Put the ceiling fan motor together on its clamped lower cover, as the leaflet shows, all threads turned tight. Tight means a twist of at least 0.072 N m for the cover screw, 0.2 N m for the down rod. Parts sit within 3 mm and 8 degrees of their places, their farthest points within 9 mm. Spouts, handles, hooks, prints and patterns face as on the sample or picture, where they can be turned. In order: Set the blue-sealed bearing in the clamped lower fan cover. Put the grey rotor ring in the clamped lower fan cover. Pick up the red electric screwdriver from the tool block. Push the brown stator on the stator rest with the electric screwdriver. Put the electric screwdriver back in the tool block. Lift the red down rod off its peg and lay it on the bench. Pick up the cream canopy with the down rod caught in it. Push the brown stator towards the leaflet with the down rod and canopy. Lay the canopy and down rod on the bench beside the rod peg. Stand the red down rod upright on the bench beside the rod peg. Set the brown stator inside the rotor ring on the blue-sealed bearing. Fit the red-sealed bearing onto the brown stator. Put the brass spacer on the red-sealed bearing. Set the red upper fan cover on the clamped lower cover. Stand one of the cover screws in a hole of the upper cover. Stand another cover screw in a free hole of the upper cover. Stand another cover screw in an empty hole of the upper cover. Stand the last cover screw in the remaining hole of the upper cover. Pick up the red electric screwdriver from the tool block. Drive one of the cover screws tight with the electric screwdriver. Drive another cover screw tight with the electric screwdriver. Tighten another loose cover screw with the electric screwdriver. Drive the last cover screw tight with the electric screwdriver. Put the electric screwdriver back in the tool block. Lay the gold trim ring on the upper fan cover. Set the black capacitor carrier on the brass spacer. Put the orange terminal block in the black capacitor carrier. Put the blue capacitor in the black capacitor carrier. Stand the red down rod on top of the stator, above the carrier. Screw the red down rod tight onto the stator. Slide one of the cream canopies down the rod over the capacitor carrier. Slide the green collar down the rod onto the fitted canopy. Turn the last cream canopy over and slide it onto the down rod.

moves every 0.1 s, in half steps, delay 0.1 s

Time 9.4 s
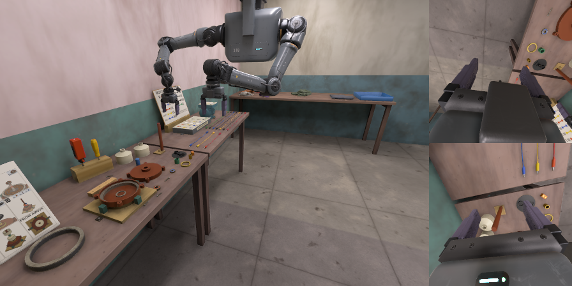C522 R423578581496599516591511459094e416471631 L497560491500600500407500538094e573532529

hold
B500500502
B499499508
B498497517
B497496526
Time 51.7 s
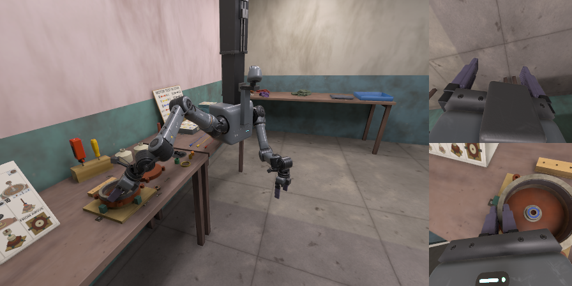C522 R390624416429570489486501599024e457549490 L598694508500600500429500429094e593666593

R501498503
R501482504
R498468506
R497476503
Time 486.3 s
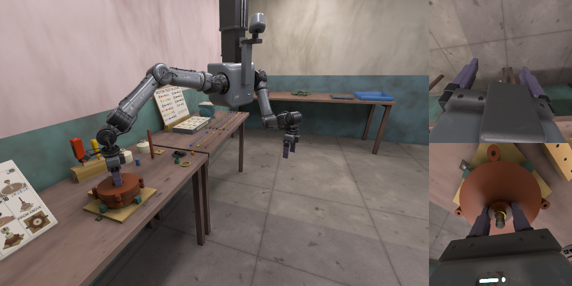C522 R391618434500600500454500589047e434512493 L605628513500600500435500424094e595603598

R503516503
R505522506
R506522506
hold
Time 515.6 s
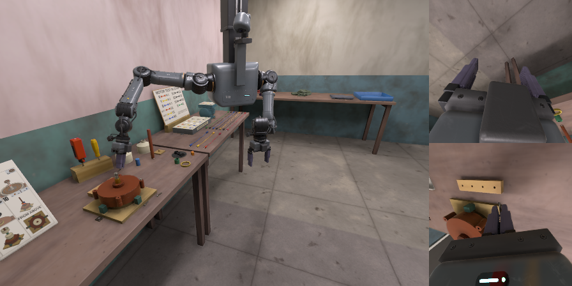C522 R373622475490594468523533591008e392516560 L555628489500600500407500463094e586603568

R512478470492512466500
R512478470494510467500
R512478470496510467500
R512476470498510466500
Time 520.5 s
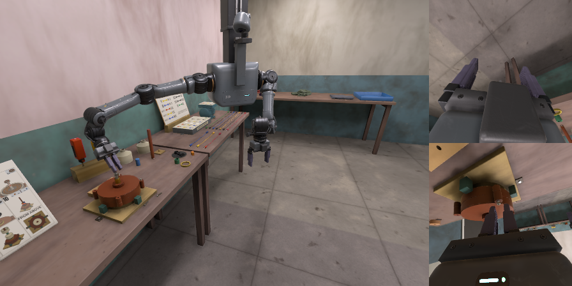C522 R383613456551578464560498580017e398535536 L555628489500600500407500463094e585602568

R579488475506496514500
R595498473508494515529
R601500471510494516500
R602500470508494515500
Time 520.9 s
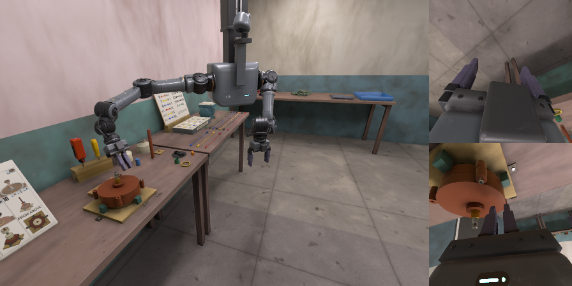C522 R401611451543585470557500582017e396532540 L555628489500600500407500463094e586602568

R600502471508494515500
R595512473510494516500
R591528472510494516500
R576552478510494516500
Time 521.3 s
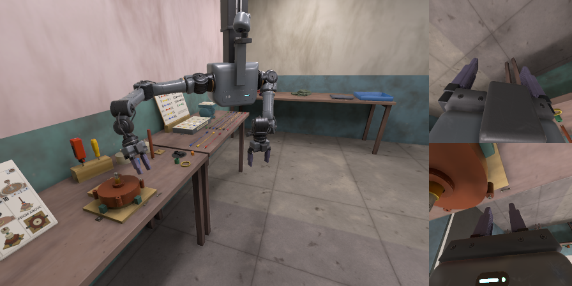C522 R422613444533592478553501585046e401537530 L555628489500600500407500463094e586602568

R550578487510494516500
R522586497510494514500
R506570500508496509500
R500546500503498505500
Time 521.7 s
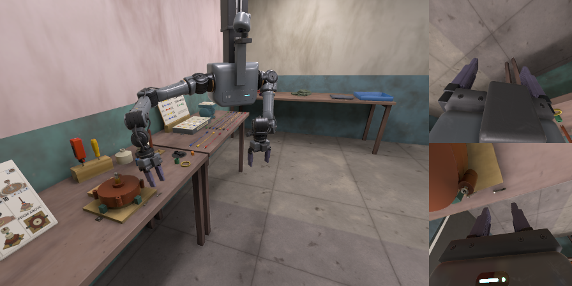C522 R432629442524596487549500587046e409545521 L555628489500600500407500463094e586602568

R497524501
R497510501
hold
R500500500
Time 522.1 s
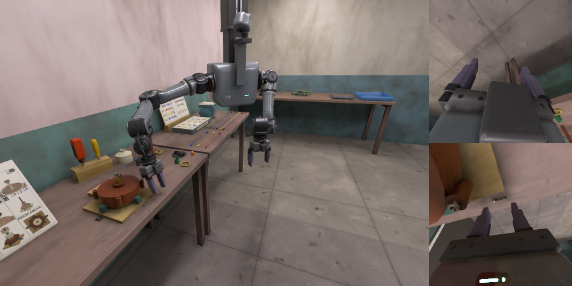C522 R431634442523597487549500587046e410546521 L555628489500600500407500463094e586602568

R500500500
hold
hold
R502506501500496500500
R503514503500492500500
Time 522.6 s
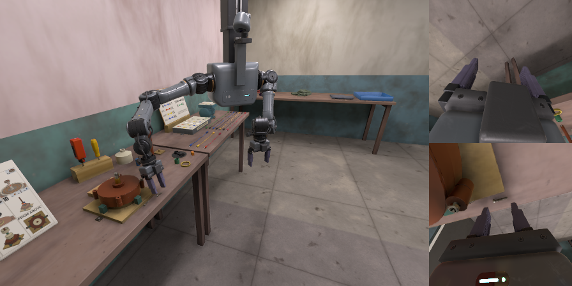C522 R432635442523597487548500588046e410547521 L555628489500600500407500463094e585602568

R503522505502494501500
R501526503502496501500
R502524501500496500500
R499518502
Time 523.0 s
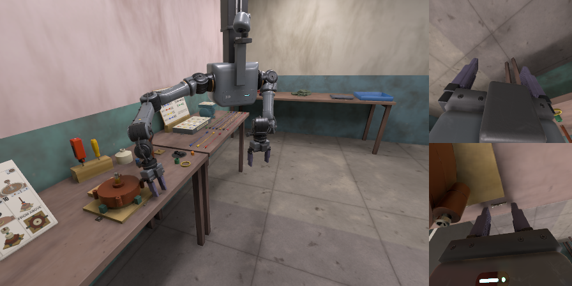C522 R432640442523597489544500590046e412549519 L555628489500600500407500463094e586602568

R499510502
hold
hold
R500500500500500500460
R498500499500500500460
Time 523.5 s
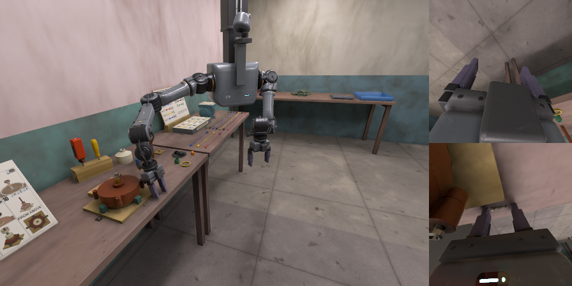C522 R432641443523597489544500590046e412549519 L555628489500600500407500463094e586602568

R498500499500500500460
hold
hold
R502500501500500500464
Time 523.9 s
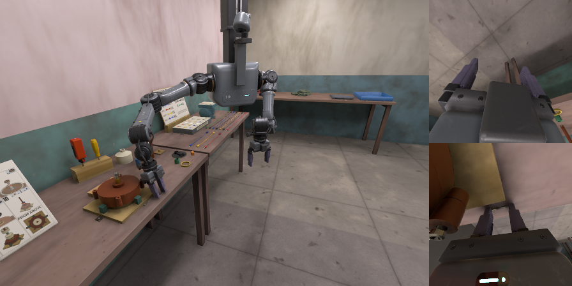C522 R432641442523597489544500590033e412549519 L555628489500600500407500463094e586602568

hold
R500500500
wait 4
R500482500499502502500
R499464504499506502500
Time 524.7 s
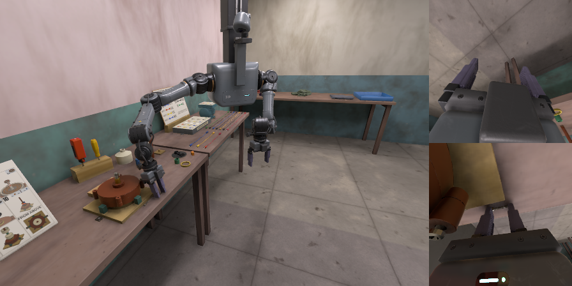C522 R432640443523597489544500590033e411549520 L555628489500600500407500463094e586602568

R497456529500516500500
R496460560502526501500
R495480587502530501500
R497500602500532500500
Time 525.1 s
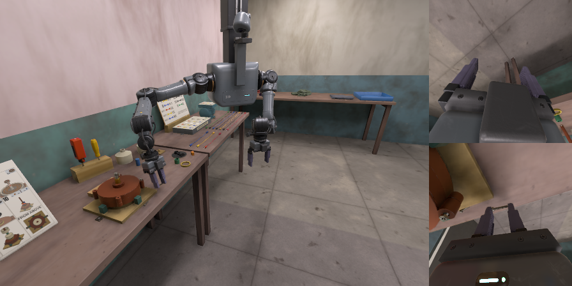C522 R431632454519597485559501581033e401540532 L555628489500600500407500463094e585602568

R500510607501532498500
R499510609501532498500
R499510609501532498500e474436567
R500512607499532497500
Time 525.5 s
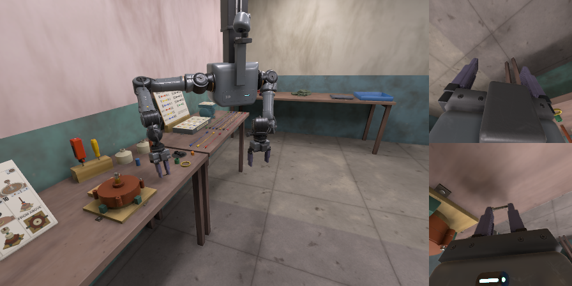C522 R431634478515597481577500563033e394526548 L555628489500600500407500463094e585603568

R499520594499532497500
R498530579501528498500
R499528544500516500500
R498522514500506500500
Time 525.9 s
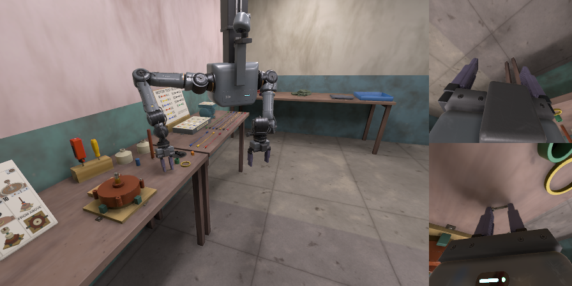C522 R431639495512597477588500547033e392519554 L555628489500600500407500463094e585603568

R500512500
hold
R500502500
hold
R500500500500500500510
R500500500500500500509
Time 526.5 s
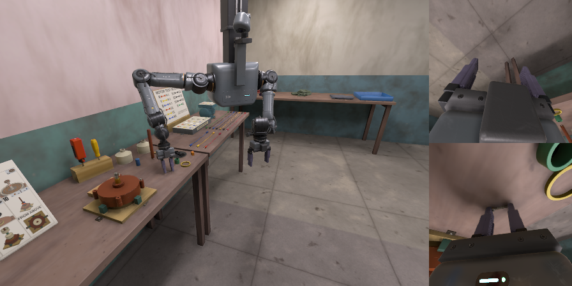C522 R431641495512597478589500547033e392520554 L555628489500600500407500463094e586603568

hold
hold
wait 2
R500498500
R500488500500502500500
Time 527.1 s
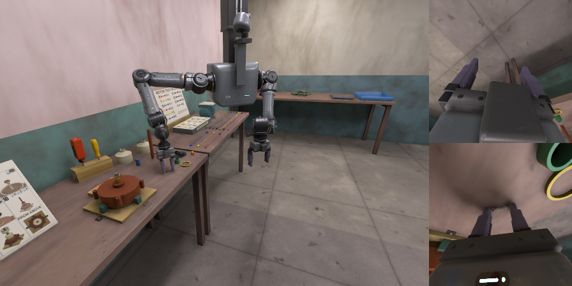C522 R431641495512597478589500547042e392520554 L555628489500600500407500463094e586603568

R498480499503506497500
R498484499507516492500
R500492500512526487500
R502494501516528484500
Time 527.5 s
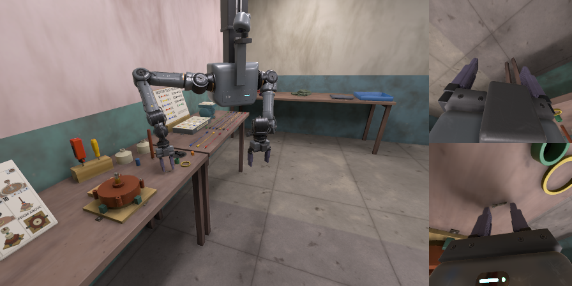C522 R430638495514597480592494538042e392518555 L555628489500600500407500463094e586603568

R502494501516530484482
R499496502517530486500
R497496501519530487500
R500496500519530487500
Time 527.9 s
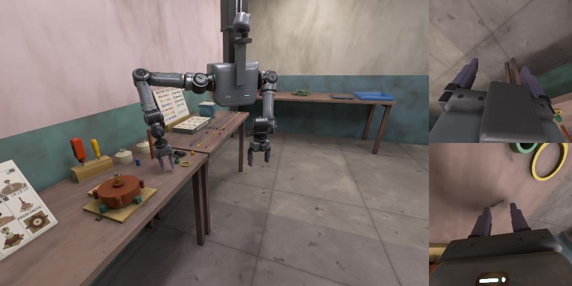C522 R430637495522597488597480515030e392519554 L555628489500600500407500463094e586603568

R497494501518530489500
R497494501518528489500
R499496502518528489500
R500496500519528492500
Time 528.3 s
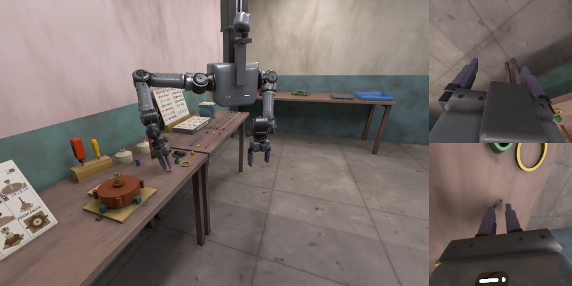C522 R430636495529596496595471489024e392521553 L555628489500600500407500463094e586603568

R499494502521530492500
R497494501521530492500
R497496501521528492500
R499494502521528494500
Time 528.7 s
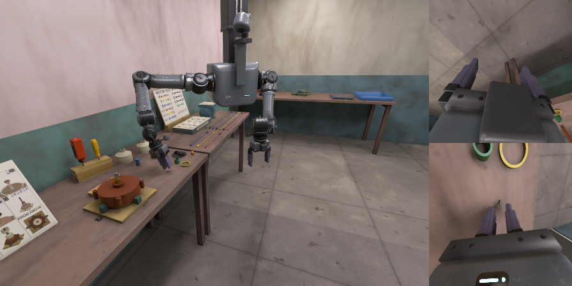C522 R430634496535594504588469464024e393523551 L555628489500600500407500463094e586603568

R500494500523528495500
R498494499523528495500
R497494501523526495500
R497494501525526495500
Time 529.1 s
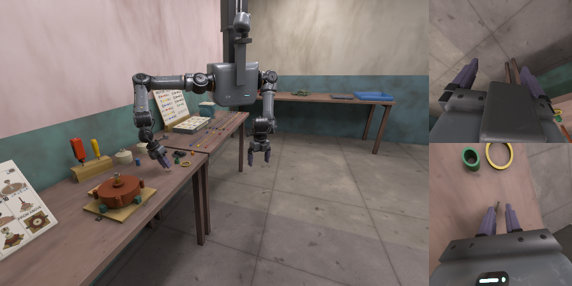C522 R429633496541591512576474441024e393526548 L555628489500600500407500463094e586603568

R498496499524526497500
R498494499524526497500
R497494501526526498500
R499498502527526500500
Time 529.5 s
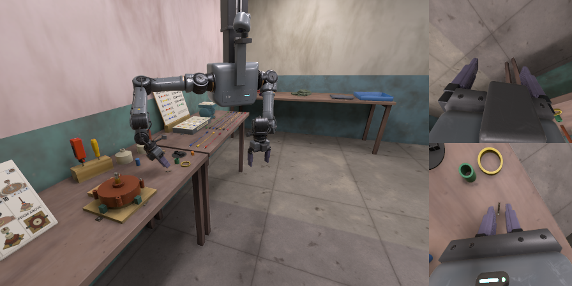C522 R429632496546586520561485423024e394530544 L555628489500600500407500463094e586603568

R499500502525524500500
R499504502519518500500
R497510501511510499500
R497510501506504500500
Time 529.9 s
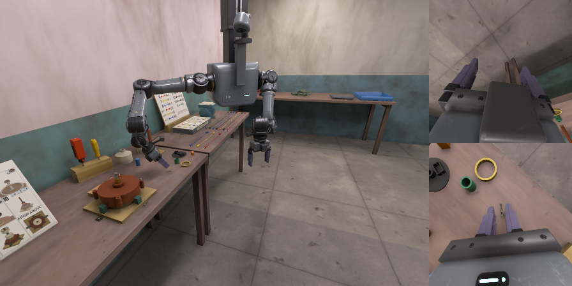C522 R429632496550582526548498412024e396534541 L555628489500600500407500463094e586603568

hold
R501500498500502500500
hold
hold
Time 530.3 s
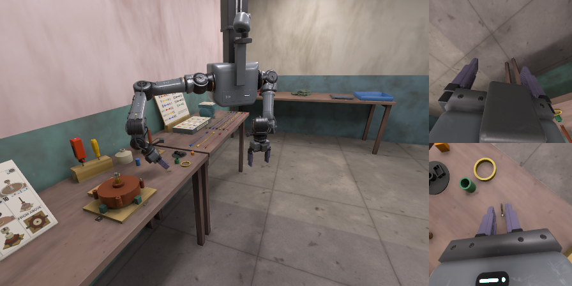C522 R428633496551582527546500411024e396534540 L555628489500600500407500463094e586603568

hold
hold
R500508500
R500516500
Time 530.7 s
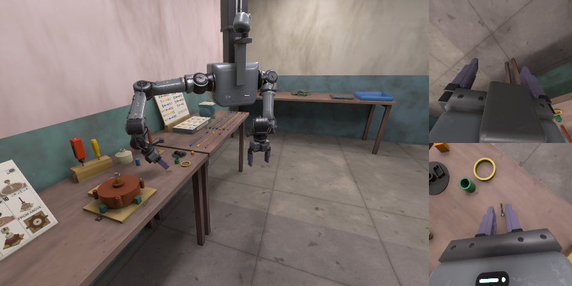C522 R428634496551582526546500411024e396534540 L555628489500600500407500463094e586603568

R500522500500502500500
R499526497
R501524498
R500518500
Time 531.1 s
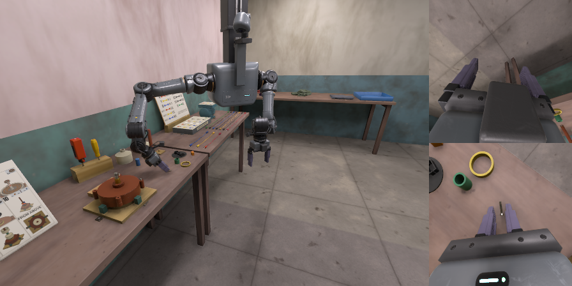C522 R428639496551582526546500411024e397537539 L555628489500600500407500463094e586603568

R497510501
hold
hold
R500500500499500502476
hold
